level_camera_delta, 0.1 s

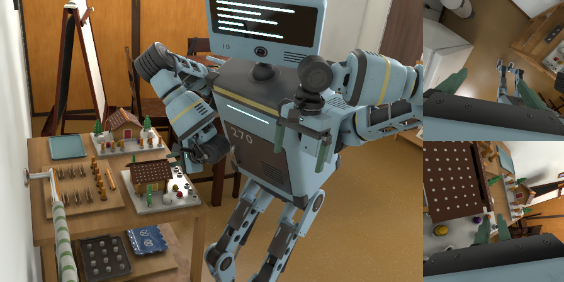R -77 657 1197, -64 53 56, -23 -82 52, 17. L 247 451 881, 0 100 0, -70 0 72, 110. Base. Camera 740, 4 43 90, 100 -8 0

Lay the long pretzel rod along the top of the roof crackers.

R504500502500500500500 L500500500 B500500500
